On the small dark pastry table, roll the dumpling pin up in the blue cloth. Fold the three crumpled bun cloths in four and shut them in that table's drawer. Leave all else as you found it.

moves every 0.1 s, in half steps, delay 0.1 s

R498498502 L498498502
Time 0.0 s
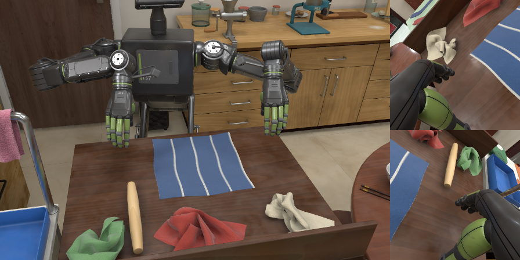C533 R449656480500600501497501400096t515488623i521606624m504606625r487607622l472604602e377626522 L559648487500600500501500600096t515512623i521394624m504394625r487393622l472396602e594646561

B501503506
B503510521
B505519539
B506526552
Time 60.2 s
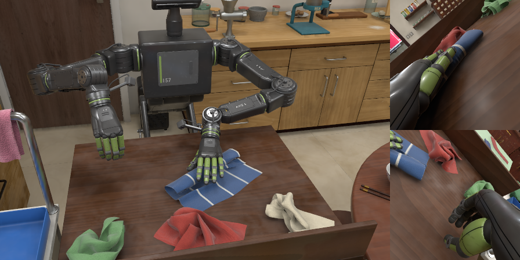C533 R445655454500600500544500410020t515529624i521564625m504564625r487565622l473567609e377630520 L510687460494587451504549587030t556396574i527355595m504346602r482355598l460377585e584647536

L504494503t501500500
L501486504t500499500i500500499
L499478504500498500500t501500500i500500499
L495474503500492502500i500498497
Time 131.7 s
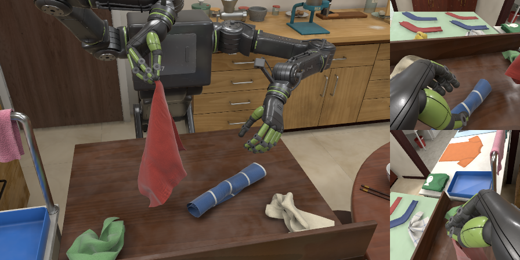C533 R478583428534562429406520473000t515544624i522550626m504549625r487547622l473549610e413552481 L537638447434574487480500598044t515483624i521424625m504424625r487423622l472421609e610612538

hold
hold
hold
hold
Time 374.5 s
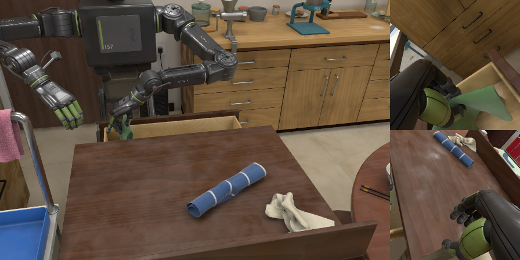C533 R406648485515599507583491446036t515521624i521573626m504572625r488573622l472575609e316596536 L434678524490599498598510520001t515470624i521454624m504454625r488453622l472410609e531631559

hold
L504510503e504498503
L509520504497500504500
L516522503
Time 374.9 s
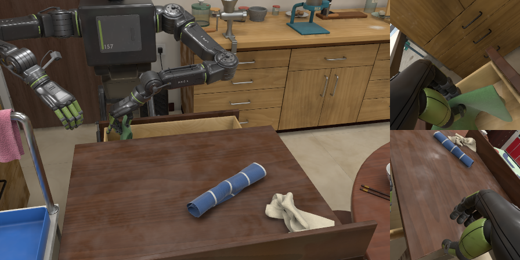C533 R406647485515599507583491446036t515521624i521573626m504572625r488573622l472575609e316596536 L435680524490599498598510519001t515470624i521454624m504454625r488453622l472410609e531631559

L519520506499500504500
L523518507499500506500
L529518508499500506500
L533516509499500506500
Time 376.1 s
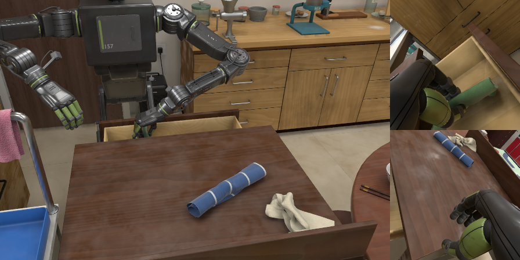C533 R406648485515599507583491446036t515521624i521573626m504572625r488573622l472575609e316596536 L454691528479598496596522519001t515470624i521454624m504454625r488453622l472410609e544635578

L533514507499500506500
L533516507499500506500
L531514508499500506500
L533514509499500506500
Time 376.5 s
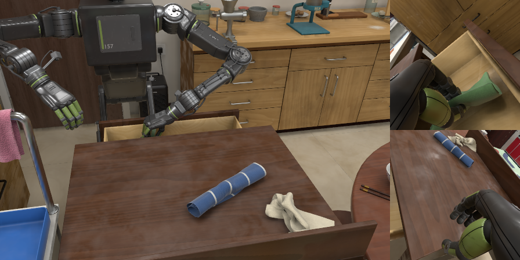C533 R406648485515599507583491446036t515521624i521573626m504572625r488573622l472575609e316596536 L461695529474596495595526519001t515470624i521454624m504454625r488453622l472410609e547636584

L533514509499500506500
L533516507499500506500
L533514507499500506500
L533512509499500506500
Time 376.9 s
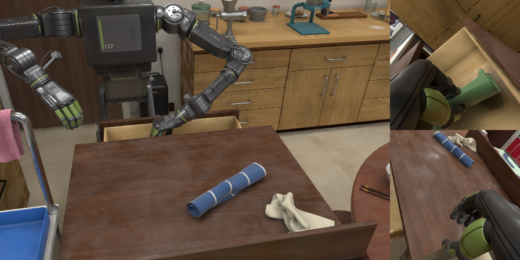C533 R406648485515599507583491446036t515521624i521573626m504572625r488573622l472575609e316596536 L468698530470595494593531518001t515470624i521454624m504454625r488453622l472410609e549637590

L533510509499500506500e508498520
L533510509499500506500e507496518
L533510509
L531508507499500504500
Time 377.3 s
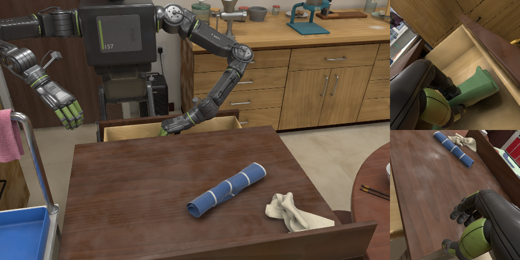C533 R406647485515599507583491446036t515521624i521573626m504572625r488573622l472575609e316596536 L475700532465594493592535518001t515470624i521454624m504454625r488453622l472410609e550637595

L529506506
L523504507500500502500
L515502505
hold
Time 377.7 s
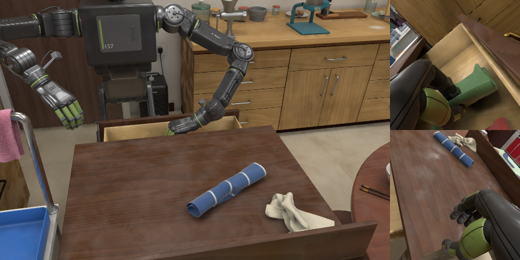C533 R406648485515599507583491446036t515521624i521573626m504572625r488573622l472575609e316596536 L481702533463593493591537518001t515470624i521454624m504454625r488453622l472410609e551637598

hold
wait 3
L498498502
hold
hold
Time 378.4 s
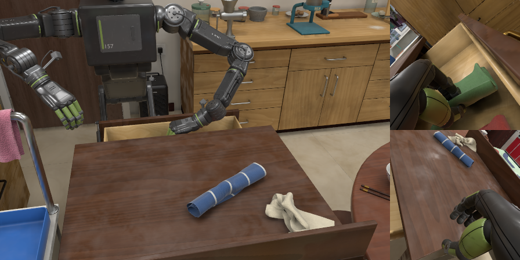C533 R406648485515599507583491446036t515521624i521573626m504572625r488573622l472575609e316596536 L481702533463593493591537518001t515470624i521454624m504454625r488453622l472410609e551637599

hold
L500498500501498496500t500496499i500501500m500499500r499497501l500501500
L500498500502498492500t500504500i501486503m499487502r498485502l500503501
L500498502502500490500t500514500i500471502m499467503r498467502l500502500
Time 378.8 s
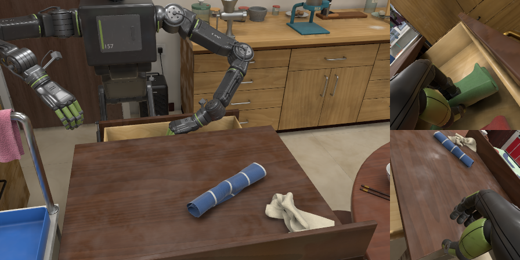C533 R406648485515599507583491446036t515521624i521573626m504572625r488573622l472575609e316596536 L481702533465594493592535519002t515470624i521453625m504453625r487451622l472411609e551637598

L502498502502500490500t500518501i500469501m500466502r499470500l500504500
L502496502500500490500m500479498r501482498
L502496502500500490500i500489498r501494498l500501500
L500498500501500494500r501497499l501501500
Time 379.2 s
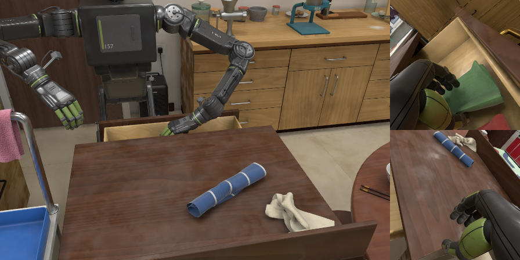C533 R406648485515599507583491446036t515521624i521573626m504572625r488573622l472575609e316596536 L481702533472596494594528519051t515487625i521421626m504419626r487420622l472415609e552635597

hold
L500498502
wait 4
L504494503500500498500
L507488504501500494500
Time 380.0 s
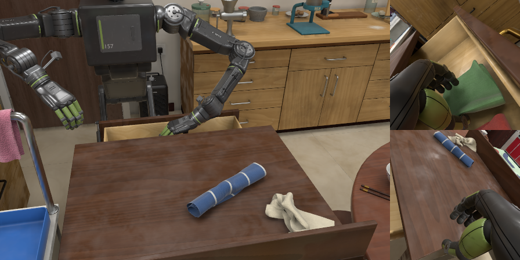C533 R406648485515599507583491446036t515521624i521573626m504572625r488573622l472575609e316596536 L481702533474596495594527519054t515488625i521419625m504419625r487418622l473416609e552634597

L512478502502500492500
L514472503502502490500
L511468504502502490500
L507464504502500488500
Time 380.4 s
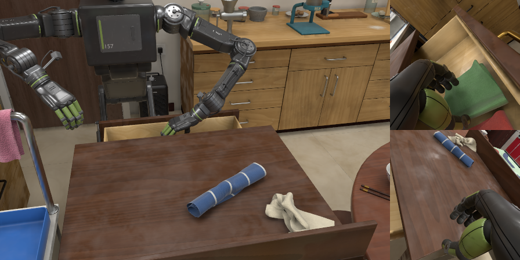C533 R406648485515599507583491446036t515521624i521573626m504572625r488573622l472575609e316596536 L484698533479598496596521519054t515488625i521419625m504419625r487418622l473416609e553631597

L502462500502500488500
L498462502502500490500
L498460502502500492500
L498458502502500492500
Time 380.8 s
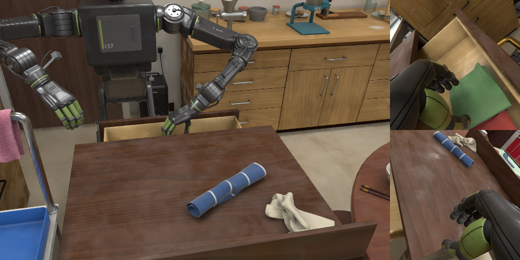C533 R406648485515599507583491446036t515521624i521573626m504572625r488573622l472575609e316596536 L485691534487599498597513519054t515488625i521419625m504419625r487418622l473416609e555626597

L496458499502500490500
L496460499502500490500e504478489
L496460499501498494500
L496460499501494496500
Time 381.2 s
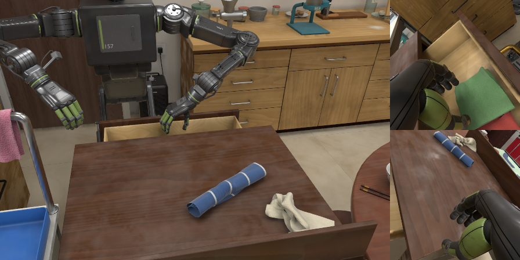C533 R406648485515599507583491446036t515521624i521573626m504572625r488573622l472575609e316596536 L485683534494600499598506520054t515488625i521419625m504419625r487418622l473416609e555622595

L494460499501492496500
L495462497501490496500
L493462494500490498500
L491462492500492498500
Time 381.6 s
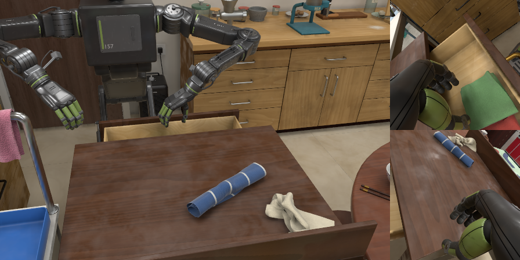C533 R406648485515599507583491446036t515521624i521573626m504572625r488573622l472575609e316596536 L484675533497600499597503525054t515488625i521419625m504419625r487418622l473416609e556619594

L489462492500492498500
L489462492500490498500
L489464492500492498500
L489468492500494498500
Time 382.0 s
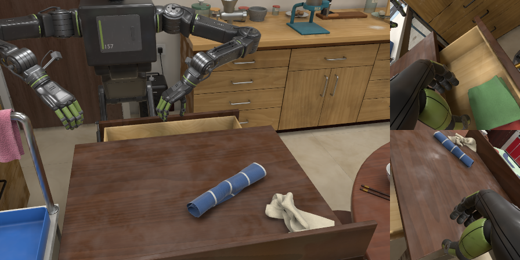C533 R406648485515599507583491446036t515521624i521573626m504572625r488573622l472575609e316596536 L482667531499600499595501532054t515488625i521419625m504419625r487418622l473416609e556617592

L491476494500494498500
L495482497
L498490500500498500500
hold
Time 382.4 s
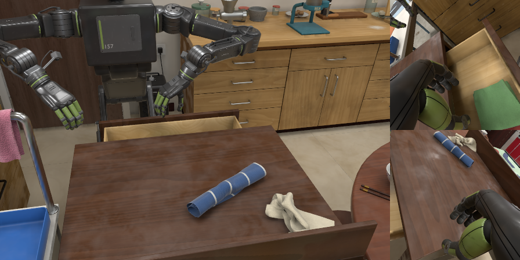C533 R406648485515599507583491446036t515521624i521573626m504572625r488573622l472575609e316596536 L481662529500600500593500536054t515488625i521419625m504419625r487418622l473416609e555616590

hold
hold
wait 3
B501503500
B505512500
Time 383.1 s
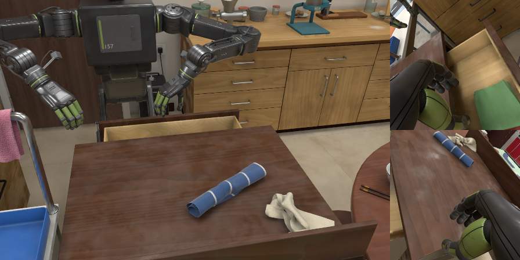C533 R406648485515599507583491446036t515521624i521573626m504572625r488573622l472575609e316596536 L481661529500600500593500536054t515488625i521419625m504419625r487418622l473416609e555616590

B511526500
L508502500 B516539500
B520548500
B522554500
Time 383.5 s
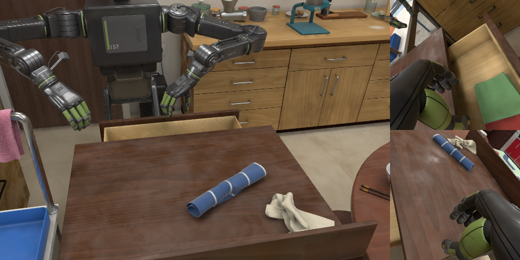C533 R415647484516599507583491445036t515521624i521573626m504572625r488573622l472575609e327596534 L490661528501600500593499536054t515488625i521419625m504419625r487418622l473416609e566616588

B523557500
B523555500
B521549500
B517541500
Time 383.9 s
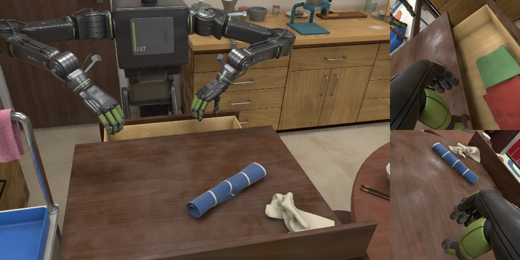C533 R442648478515599507583491446036t515521624i521573626m504572625r488573622l472575609e351596529 L516662522500600500593500536054t515488625i521419625m504419625r487418622l473416609e591616583

B512530500
B507517500
hold
hold
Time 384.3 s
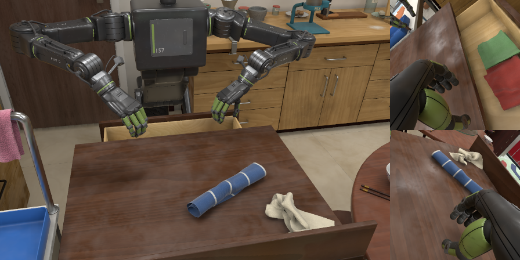C533 R457647476514599507584492446036t515521624i521573626m504572625r488573622l472575609e366596527 L532662520500600500593500536054t515488625i521419625m504419625r487418622l473416609e605616580

hold
hold
hold
hold
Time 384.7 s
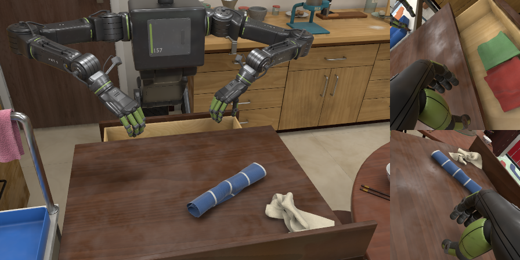C533 R455648476515599507583491446036t515521624i521573626m504572625r488573622l472575609e366596527 L530661520500600500593500536054t515488625i521419625m504419625r487418622l473416609e605616580

hold
hold
hold
L501492494500496502500t500495500i500505500m500505500r500505500l500504500
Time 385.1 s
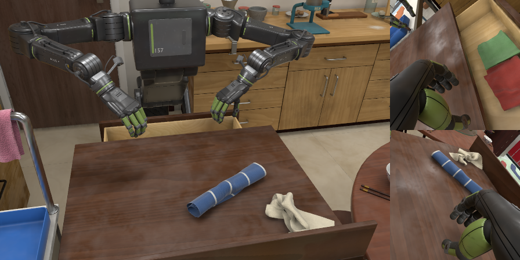C533 R456648476515599507583491446036t515521624i521573626m504572625r488573622l472575609e366596527 L531662520500600500593500536054t515488625i521419625m504419625r487418622l473416609e605616580

L505486485498490502500
L511478476497482504500t500495500i500505500m500505500r500505500l500504500
L513472468495478505500t500499500i500501500m501500500r500504500l500504500
L517466459494474507500t500494499i500503500m500501500
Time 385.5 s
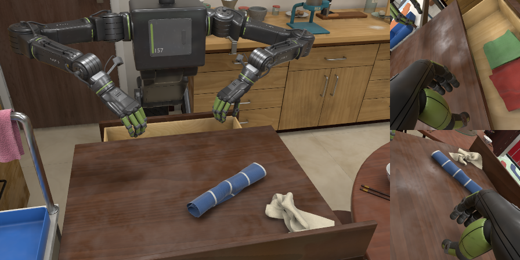C533 R456648476515599507583491446036t515521624i521573626m504572625r488573622l472575609e366596527 L532659516499600499590502543045t515483625i521424625m504424625r487423622l473420609e605615580

L520466453494470507500t500499500i500501500
L523468450494470507500t500494499i500503500m500503500
L523472450494470507500t500499500i500501500m500501500
L523474448495470505500t500501500i500499500m500501500
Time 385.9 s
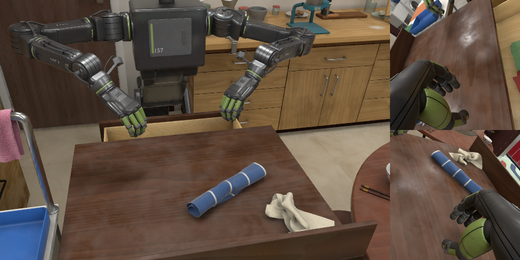C533 R456648476515599507583491446036t515521624i521573626m504572625r488573622l472575609e366596527 L535652506494600494579508560040t515480624i521426625m504425625r487425622l473423609e605614580

L526478446493470505500i500499500
L526482444492470507500
L528488445494470507500
L528494443494470507500e493498482
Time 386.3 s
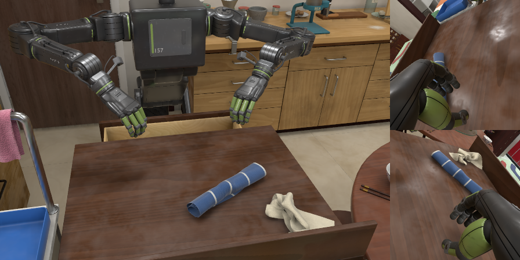C533 R456648476515599507583491446036t515521624i521573626m504572625r488573622l472575609e366596527 L541648494491599488563514576040t515481624i521426625m504426625r487425622l473423609e605614578

L529498439492470507500
L533498437493470505500
L535498438493472505500
L536498434492472507500
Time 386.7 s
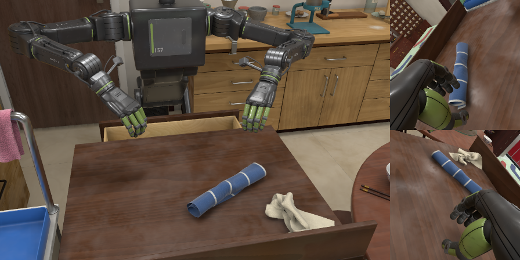C533 R456648476515599507583491446036t515521624i521573626m504572625r488573622l472575609e366596527 L547648480490598483544520587040t515481624i521426625m504426625r487425622l473423609e603614573

L539500432492470507500
L543498431492470507500
L543498429493470505500
L541498433495472505500
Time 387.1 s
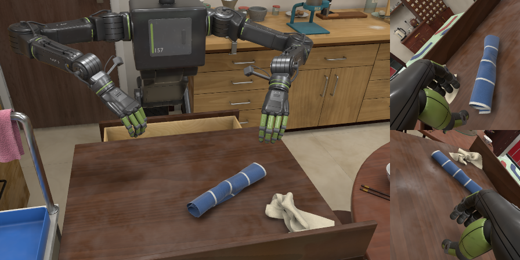C533 R456648476515599507583491446036t515521624i521573626m504572625r488573622l472575609e366596527 L556647465489596476523526594040t515481624i521426625m504426625r487425622l473423609e600617567

L537498438495476505500e479502465
L531498451495480503500e483500474
L521498468496486501500e486500479
L511496484
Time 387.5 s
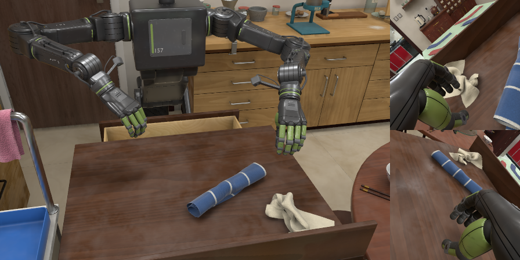C533 R456648476515599507583491446036t515521624i521573626m504572625r488573622l472575609e366596527 L564648451490595471505530595040t515481624i521426625m504426625r487425622l473423609e595618560

L503496496498498500500
hold
hold
hold
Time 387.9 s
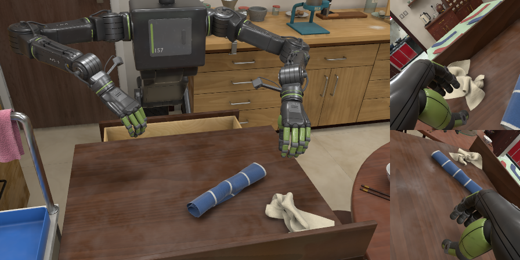C533 R456648476515599507583491446036t515521624i521573626m504572625r488573622l472575609e366596527 L565647449491595469502531595040t515481624i521426625m504426625r487425622l473423609e594618559

L503498505500498500500 B500500499
L511498508 B500500496
L516496511500498500500 B500500493
L520496514500496500500 B500500490
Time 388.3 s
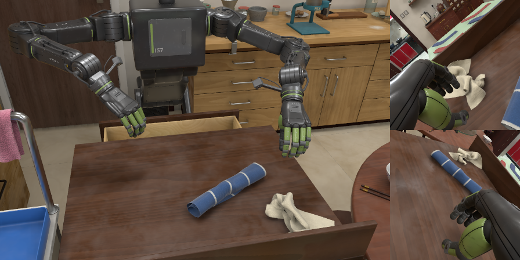C533 R455648476515599507583491445036t515521624i521573626m504572625r488573622l472575609e365596527 L566648449491595469501531595040t515481624i521426625m504426625r487425622l473423609e595618559

L525498517500494500500 B499500488
L531498520500494500500 B499500485
L537498523500494500500 B499500483
L540498527500492500500 B500500481
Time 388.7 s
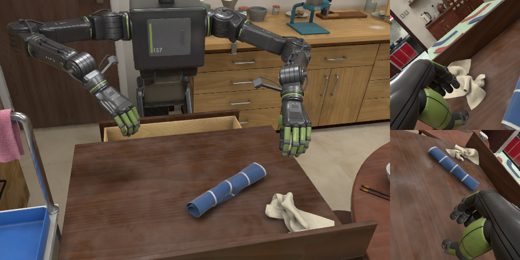C533 R450648477515599506581491442036t515521624i521573626m504572625r488573622l472575609e363596531 L566647449491595469501531595040t515481624i521426625m504426625r487425622l473423609e596617559

L542500527500492500500 B500500480
L545498528500492500500 B499500479
L547498530500490500500 B499500478
L549496533500490500500 B499500477
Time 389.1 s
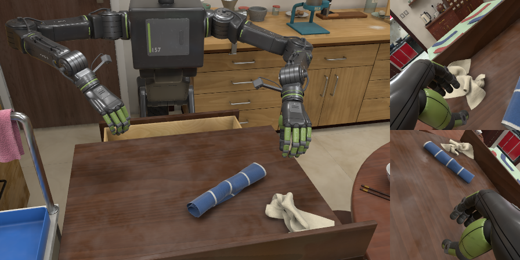C533 R443648479516599505577491437036t515521624i521573626m504572625r488573622l472575609e359596538 L566648449491595469501531595040t515481624i521426625m504426625r487425622l473423609e597617558

L549498533500490500500 B499500476
L550498530500492500500 B499500476
L548498531500492500500 B500500477
L545498530500492500500 B500500478
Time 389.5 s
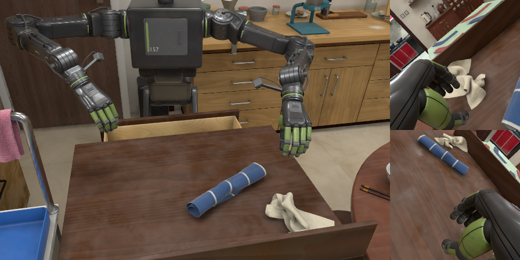C533 R434647482516599504572491432036t515521624i521573626m504572625r488573622l472575609e355596547 L566647449491595469501531595040t515481624i521426625m504426625r487425622l473423609e599616558

L542498527500492500500 B499500479
L540498526500492500500 B499500481
L536496525500492500500 B499500483
L533496521500494500500 B499500485
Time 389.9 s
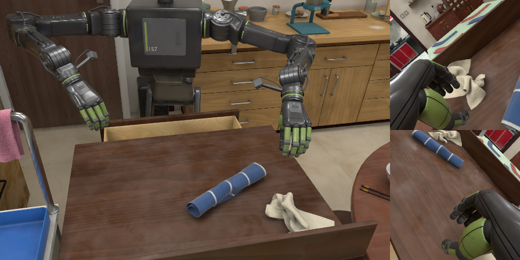C533 R427648485516599503568491427036t515521624i521573626m504572625r488573622l472575609e351596555 L566648449491595469501531595040t515481624i521426625m504426625r487425622l473423609e600614558

L527498517500496500500 B500500487
L521498513500496500500 B500500489
L515498509 B500500492
L509498507500498500500 B500500495
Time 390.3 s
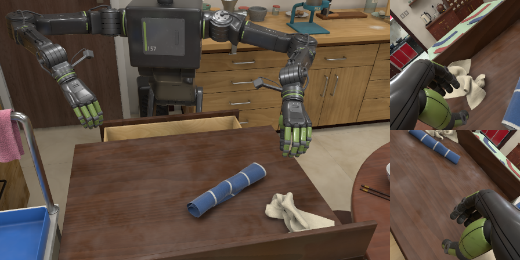C533 R422648487516599502565491425036t515521624i521573626m504572625r488573622l472575609e349596560 L566648449491595469501531595040t515481624i521426625m504426625r487425622l473423609e600613558

L504496506
hold
hold
L500502498502502500500t500498500i500501500r500502500l500503500
L501508492504504498500t500493499i500503500m500501500
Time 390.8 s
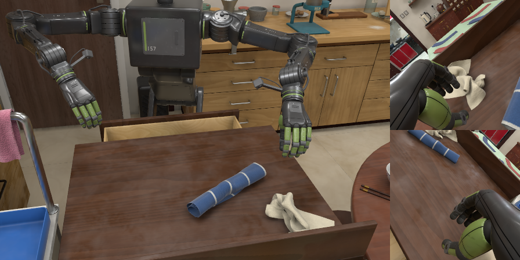C533 R422648487516599502565491425036t515521624i521573626m504572625r488573622l472575609e349596561 L566648449491595469501531595040t515481624i521426625m504426625r487425622l473423609e600613557

L501514486506508496500t500498500i500501500
L503518482508510495500t500495500i500503500m500502500
L504522480510510495500t499500500i500501500m500501500
L504524478512510495500t500502500m500501500
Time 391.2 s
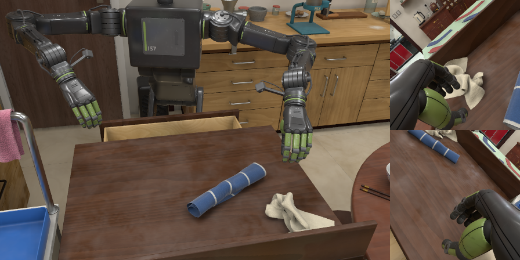C533 R422648487516599502565491425036t515521624i521573626m504572625r488573622l472575609e349596561 L567651446491596474507527596034t515477624i521428625m504427625r487427622l473426609e599614554

L504524478512512493500i500499500
L506524475512512493500
L506524475512512493500
L506524475512512493500
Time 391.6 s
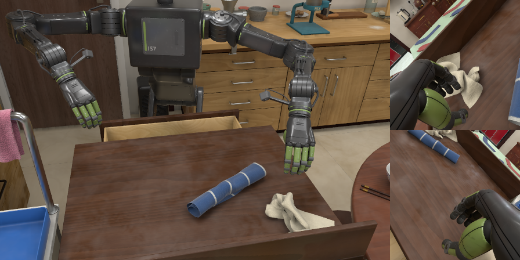C533 R422648487516599502565491425036t515521624i521573626m504572625r488573622l472575609e349596561 L568657441493598483516518597035t515478624i521428625m504428625r487427622l473426609e594616546

L504524478512512493500
L504524478510512493500
L504522478510510493500
L504520480510510495500
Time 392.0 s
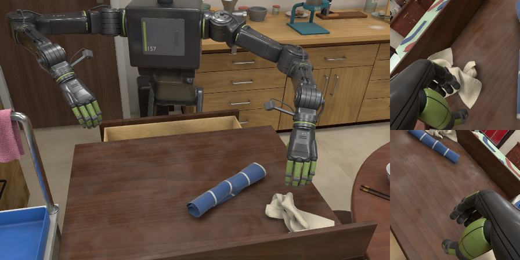C533 R422648487516599502565491425036t515521624i521573626m504572625r488573622l472575609e349596561 L569663436497600492526508596036t515479624i521428625m504428625r487427622l473426609e587618537

L503516486508508495500
L501510492504506496500
L502502498
L500498500500500500500
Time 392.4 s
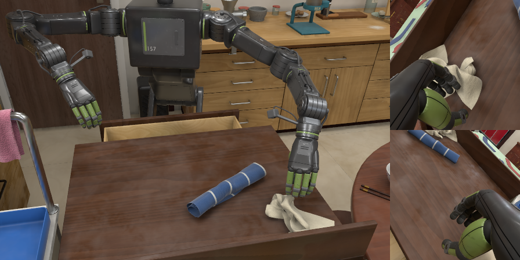C533 R422648487516599502565491425036t515521624i521573626m504572625r488573622l472575609e349596561 L570667433499600498532502595036t515479624i521428625m504428625r487427622l473426609e580618531

hold
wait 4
L498496502
hold
hold
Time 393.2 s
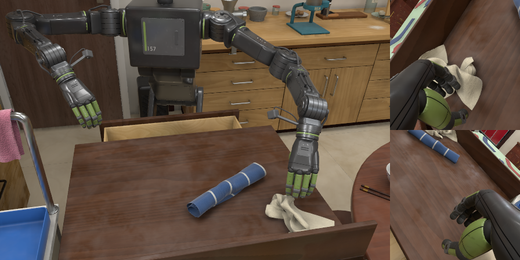C533 R422648487516599502565491425036t515521624i521573626m504572625r488573622l472575609e349596561 L570667432499600498532502595036t515479624i521428625m504428625r487427622l473426609e580618530

hold
L500500502
L498504500
L498506500
L498506500
L498508500
